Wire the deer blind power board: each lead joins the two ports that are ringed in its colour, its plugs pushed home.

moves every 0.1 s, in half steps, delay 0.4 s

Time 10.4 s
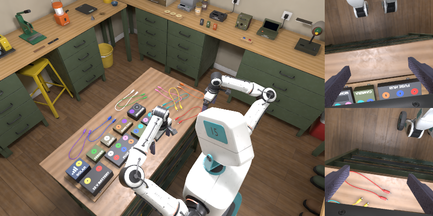C550 R574779480500600500443500418128e646730465 L498766408500600500442500418128e470712340

hold
B500500497
B501500490
B501500480
B502500470
R502500501 L502500501 B503500461
R502500501 B503500453
B504500446
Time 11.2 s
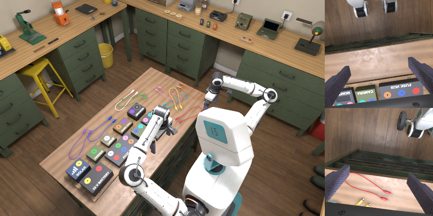C550 R577778480500600500441500419128e647730464 L499766410500600500441500419128e469712341

R503500499 L502500501 B504500439
B504499433
B505499428
B505500425
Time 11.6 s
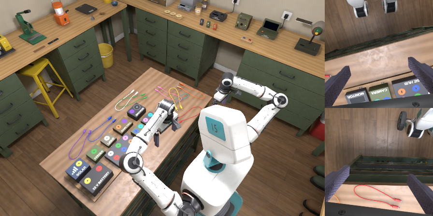C550 R593779479500600500431500428128e659730455 L506766420500600500431500428128e468712354

B505500423
B505500422
B505500422
B505500424
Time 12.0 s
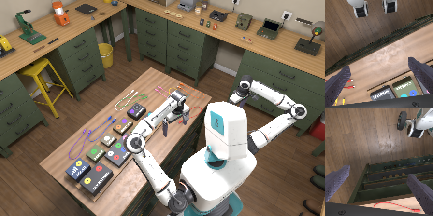C550 R618779473500600500417500444128e677730437 L521766434500600500417500444128e469712377

B505499428
B505499432
B505500437
B504500443
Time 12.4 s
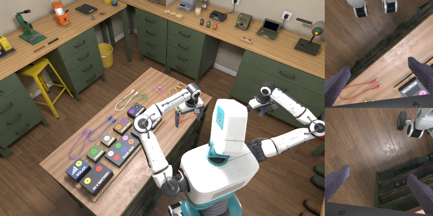C550 R644779460500600500406500466128e692730410 L540766446500600500406500466128e477712403

B503500450
B503500458
R500500500 B502500467
B501500477
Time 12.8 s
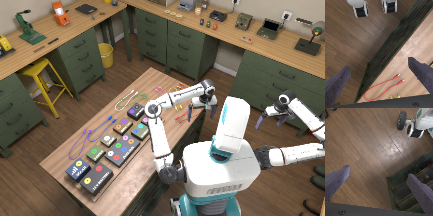C550 R663779445500600500401500486128e700730385 L559766452500600500401500486128e488712424

L498500499 B501500487
R497500501 B502500494
L497500501 B505500491
B512500479
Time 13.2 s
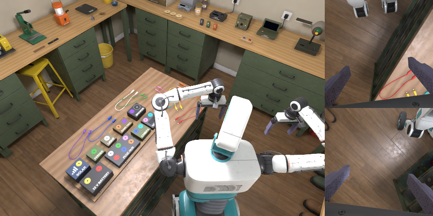C550 R672779434500600500400500498128e702730369 L570766454500600500400500498128e497712435

R503500499 L502500501 B521499465
B528499454
B533498444
B538498436
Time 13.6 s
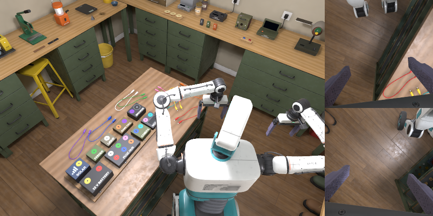C550 R674778432500600500400500501128e703730365 L572766455500600500400500501128e500712439

R503500499 L503500499 B541497430
B543497427
B543497427
B541497430
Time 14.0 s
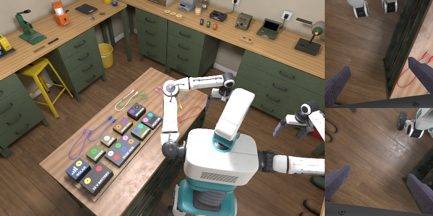C550 R685778428500600500401500517128e703730358 L588766466500600500401500517128e512712459

B538498435
B534498441
R498500499 B529498450
B522499461
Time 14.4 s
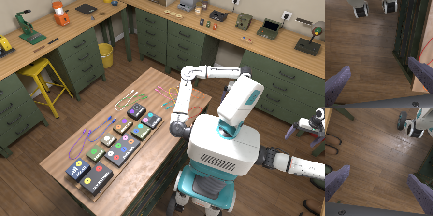C550 R700778419500600500408500538128e701730348 L614766478500600500408500539128e537712488

L498500499 B515500474
B508500487
R499498502 L497500501
R499500502
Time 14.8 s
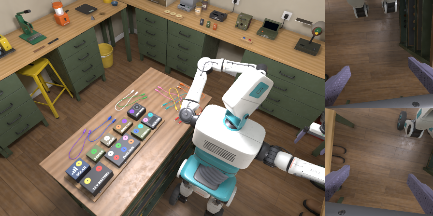C550 R709779410500600500416500554128e698730339 L635766483500600500416500554128e563712507

hold
hold
L500500500
hold
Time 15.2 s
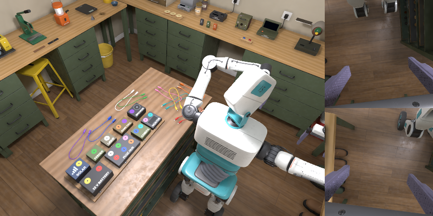C550 R711779408500600500418500557128e697730337 L639766484500600500418500557128e571712512

hold
R497502507504496502500e500500500 L511468500496502485460
R493506516506492505500e498498499 L522432499493504471460
R490506522509490509500e498496499 L529408500491504461460
R488506526512488508500e502504501 L531394499489506456460
R488506527512486508500e508516501 L524386500491506452460
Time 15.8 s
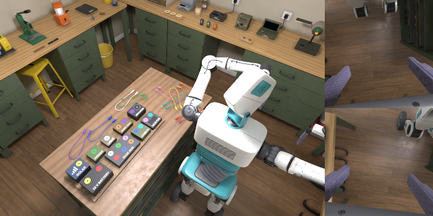C550 R711779408500600500418500557128e697730337 L639766484500600500418500557128e570712512

R488504527512486508500 L515384500493506453460
R488502527514488508500 L509384500493508453460
R488502527514488508500 L504382500495508454460e449500510
R488504527512486508500 L496382500496506454474e449498506
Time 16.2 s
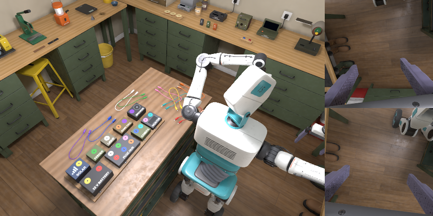C550 R709780413495600507414492550128e697730337 L645747484528596493423526559088e561709514

R486502527512486508500 L487382499498506455500e452502505
R486500527514488508500 L479382497500508456500e454506505
R486498527514488508500 L475382497500508456500e456508504
R486498527512488508500 L468384494502508457500e458510505
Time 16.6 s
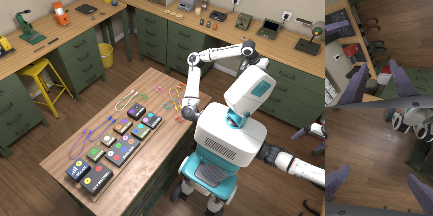C550 R706781419487598515410482540128e699735338 L647721484559579486442554561048e549709516

R485498528513488506500 L461386493502508457500e461510504
R483498528513488506500 L455390493505508456500e461512504
R484496526513488506500e517542516 L449392492505508456500e463514503
R484494526512488508500e521554522 L443392490505508456500e466514502
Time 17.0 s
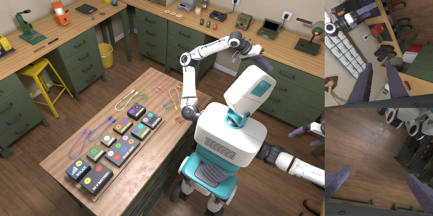C550 R703781425479595523408473528128e702740339 L643694483582555482467570563028e538710517

R484494526512488508500e518548523 L440394488506508457500e471514502
R484494526513488506500 L434400486508508458500e471516502
R482492525513488506500 L426406484509508456500
R483492523513488506500e508522517 L421410482509506456500
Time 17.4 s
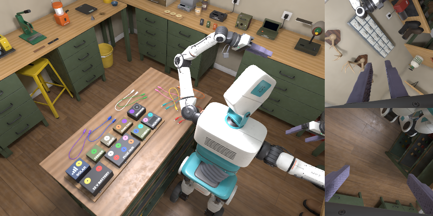C550 R699780431472591530407466516128e705747342 L632669482594525478495575567028e530712518

R483492523511488505500e510522518 L419412481509506456500
R482492525511488505500 L415416479510508454500
R482488525513488506500 L411420477512508455500
R480488524512488508500 L407426478512506455500
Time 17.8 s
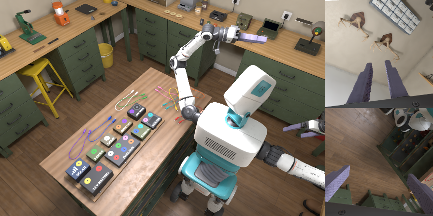C550 R695779437464586535408460504128e709756347 L617646478596495473524567571028e523716518

R479488523512488508500 L403432476511506452500
R478486525513488506500 L401440477512506450500
R480486526511488505500 L400446479512508450500e500524511
R479486523511488505500 L399452481510508450500e507526514
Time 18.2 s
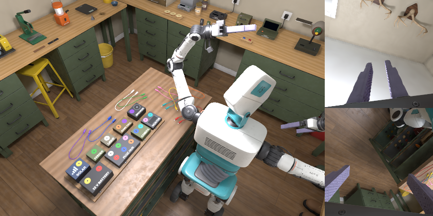C550 R691777442457581539410457491128e711761352 L598627474588465466547548574028e519720519

R478484521511488505500 L397460484509508447500
R478484521511488505500 L399468491506508443500
R477484522511488505500 L400476503501510444500
R477484522511488505500 L406488519497510444500
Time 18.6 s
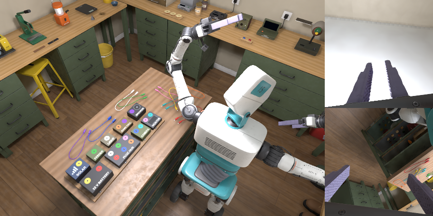C550 R687774447449575542414454479128e713766359 L576614468568439458564520574028e518725521

R478484519509490504500 L415498532493510447500
R486490511505494502500 L450500523494508464500
L485500509
hold
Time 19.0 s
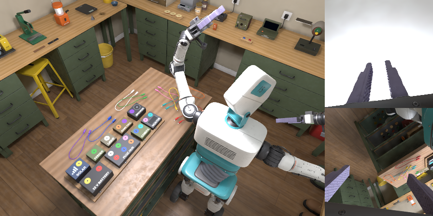C550 R681770452443570543418453467128e714770365 L553606467535419452570489570028e525731526

hold
hold
hold
hold
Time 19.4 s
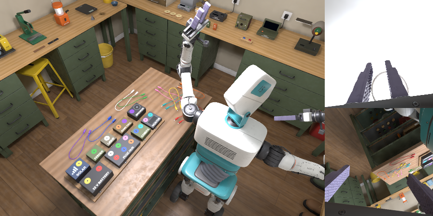C550 R678768455439567543421453461128e714772369 L541606471510412454568473568028e537736529

L503500499
L503500499
hold
hold
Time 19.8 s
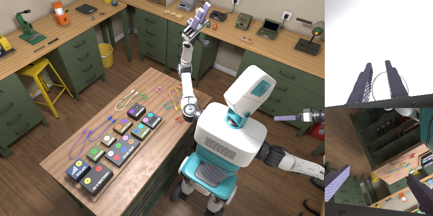C550 R678768455439567543421453461128e714772369 L541606471510412454568473568028e537736529

hold
R490492508504494502500 L462506525493502477500
R477484516508488501500 L422514550483504455500
R474482519510488502500 L411522565479504449500
R474480519509488504500 L402528561479502449500e556526501
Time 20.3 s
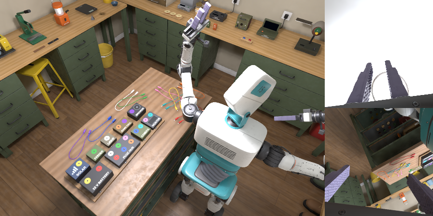C550 R678768455439567543421453461128e714772369 L541606471510412454568473568028e537736529

R475480517509488504500 L403532555478500453500e538518499
R474480519508488501500 L405536556475498454500e524516500
R474480519509488500500 L403542555475498454500e520514500
R474480519508488501500 L403550550474496455500e518510499
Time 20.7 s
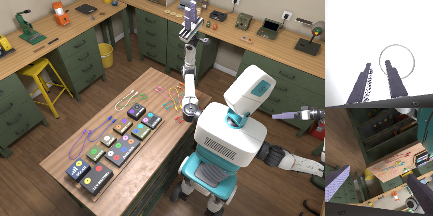C550 R674764458435563542425455452128e715773374 L525610482481408465559461570028e544741530

R476480520508488501500 L405556545473496457500e516506498
R476480520509488500500 L410560545473498457500
R474480519509490500500 L410566543473496457500
R474480519509490500500 L411570541472496459500
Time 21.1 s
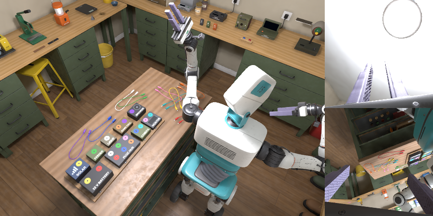C550 R668760462430560539431457442128e715774383 L503619494450416481542456579028e550745530

R476480520509490500500 L415576536471498458500
R476480520509490500500 L419582534471500458500
R475482517510490498500 L425586530471502458500
R474482519510490498500 L428592529471502458500
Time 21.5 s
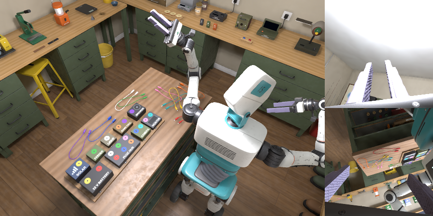C550 R662756466427558537436461434128e715774392 L483633503425434494526463589028e553746529

R476480520508490497500 L435596528471502458500
R475482522508490497500 L440600526471504458500
R475484522508492497500 L447602524471506458500
R476482520509492495500 L455604521468508459500
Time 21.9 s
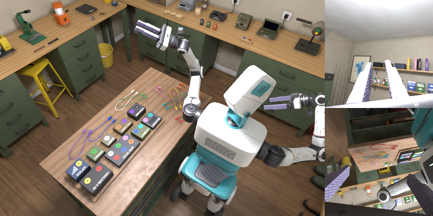C550 R657751471425556534442467426128e714773401 L465651511408461507517477596028e557744529

R476482520509492495500 L465608519469512457500
R473484521509492495500 L472610518471514456500
R475484522509492495500 L479610517471516458500e494468493
R475484522509492495500 L488612517471518458500e488466492
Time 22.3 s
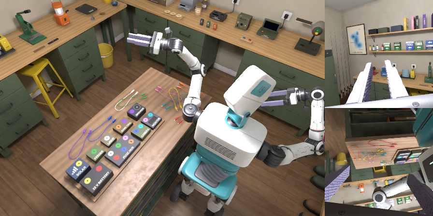C550 R651747475424556532446473420128e712770409 L452674516401494515516495599028e558739527

R473484521509494495500 L500610515471522456500e492462490
R475484522509494495500 L511606514472524455500e491458487
R476484520510494493500 L523602513474528455500e489458486
R473486521510494493500 L530596511476532456500
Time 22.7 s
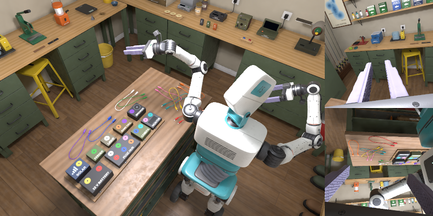C550 R645744480424557531451481415128e710767417 L446699520407530523528511595028e559732526

R472486523510494493500 L539590511478534457500
R475486522508494493500 L546582510480536458500
R478488521508494493500 L550566507485536460500
R479490517507496494500 L551552503489534466500
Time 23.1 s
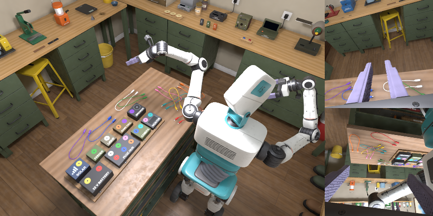C550 R639740485425559531455489411128e707763424 L450722524429563530551517584028e557724523

R483492514506498496500 L543538502491528472500
R489494510506498496500 L532526501492520479500e490474484
R493496506 L517514501496510489500e497482488
R497500501500500500500 L506504501
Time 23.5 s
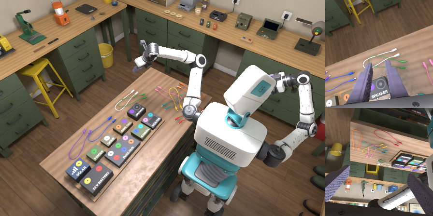C550 R634737489427561531459497409128e704758430 L460739526461585536576508565028e553714519

hold
L500500500500500500500
L501504503
L512518523494502495500
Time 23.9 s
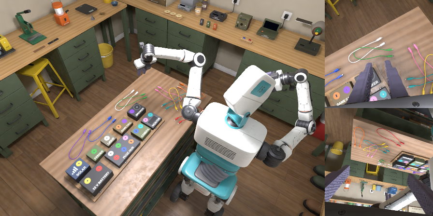C550 R631736491428562532460500408128e702756432 L466744526477591536584500554028e551709516

R502500501 L526536545488504492500
R501500503 L539554559483506490500e525518509
L552566561479508488500e530520507
L563572544479508488500
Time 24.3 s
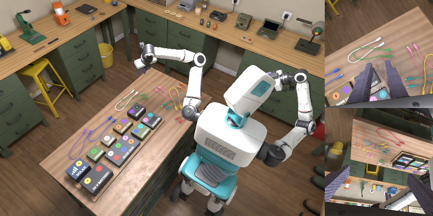C550 R631736491428562532460500408128e702756432 L466745527478591535584500554028e551709516

L570578525479508488500
L574580507477508487500
L575578490477506487500e547530499
L576576477477506487500e551518490
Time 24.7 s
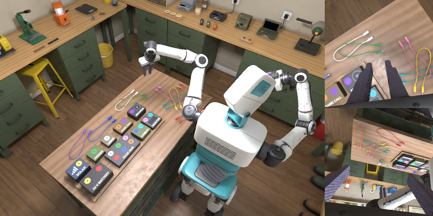C550 R632736491428562532460500408128e702756432 L476758539487597522587500549028e555714519

L578574469477508487500e548524491
L575574466477508487500
L574574463476508489500
L575572459476508489500
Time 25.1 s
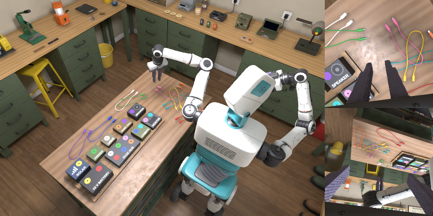C550 R632736491428562532460500408128e702756432 L493776539497600505589500545028e565723520

L574570459476508489500
L567564462478506490500
L560556465482504492500
L548544471485504493500
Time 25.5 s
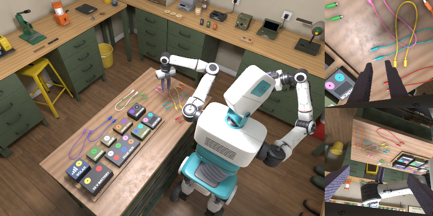C550 R632736491428562532460500408128e702756432 L510792532505599487592500539028e577731519

L534532478489504495500
L518518489495502498500
hold
hold
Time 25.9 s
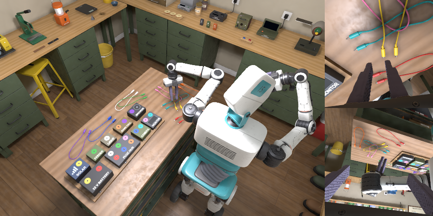C550 R632736491428562532460500408128e702756432 L524806523510595472594500535028e586740515

hold
hold
hold
L497500501
hold
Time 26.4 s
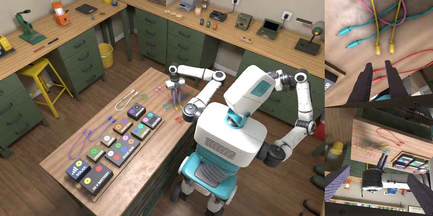C550 R632736491428561532460500408128e702756432 L528809521511594468594500533028e589743513

L499500502
hold
hold
L501526498483502494500e477496516
L502550496467502490500e457512533
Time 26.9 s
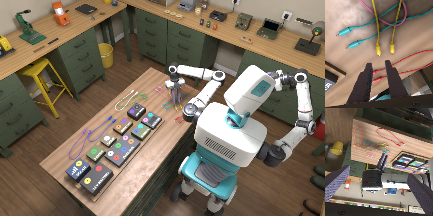C550 R632736491428561532460500408128e702756432 L527809521511594468594500533028e589743514

L501560498466502489500e450526537
L501558498474500490500e453522531
L501548498487500494500e469516519
L500538500496500498500e488514508
L500528500
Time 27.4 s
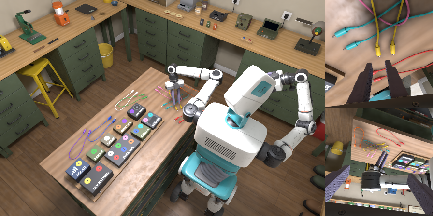C550 R632736491428561532460500408128e702756432 L528815521515589457595500532028e584744517

L500518500502500501472
L500510500
hold
hold
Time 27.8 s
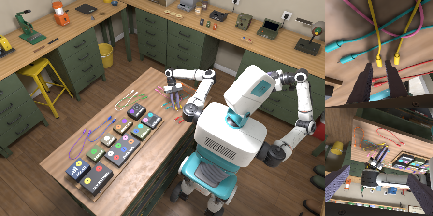C550 R632736491428561532460500408128e702756432 L528826521519581445595500532028e577749522

hold
hold
hold
hold
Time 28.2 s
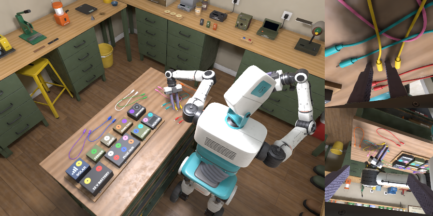C550 R632736491428561532460500408128e702756432 L528828521519582445595500532017e577750522

L495476498
L485444495502500501500
L463420490512496503500
L444412483523494508500
L428414480526492510500
L421418480526492512500
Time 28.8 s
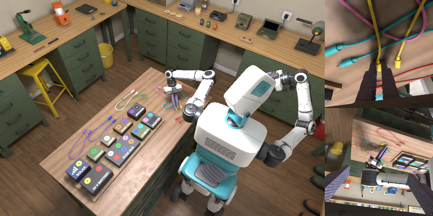C550 R632736491428562532460500408128e702756432 L527826521519582445595500532011e577749522

L424418488526494512500
L435414499525494513500
L464412526525492513500
L491412553525492513500
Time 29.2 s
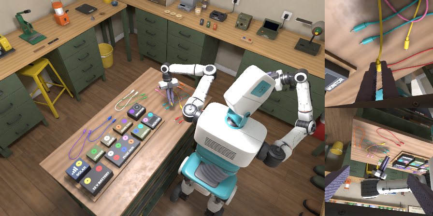C550 R632736491428561532460500408128e702756432 L515807518516590460593499536011e575735521

L503414572525494513500
L498420578526494512500
L484422578527492512500
L472422577527492512500
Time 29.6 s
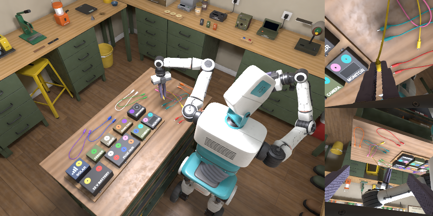C550 R631736491428561532460500408128e702756432 L502788518510597480591500542011e570722518

L462424575527492514500
L453426571528492515500
L441428563528494515500
L429432551528494517500
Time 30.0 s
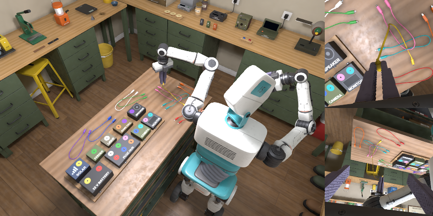C550 R632736491428561532460500408128e702756432 L501769535500600499588501547011e571716514

L422446531524494515500
L422460513522494514500
L432474500518494513500
L449486492513496510500
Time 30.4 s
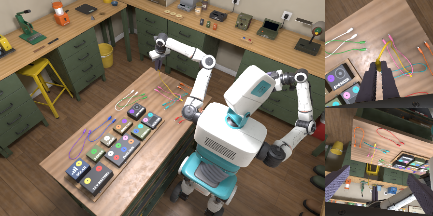C550 R632736491428561532460500408128e702756432 L490752550489598519586500552011e565710513

L472494494506498505500
hold
L500500500
hold
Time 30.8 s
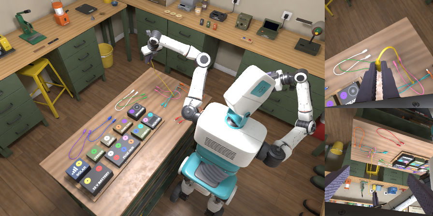C550 R632736491428561532460500408128e702756432 L474743554478591534583500556011e557706512

hold
hold
hold
hold
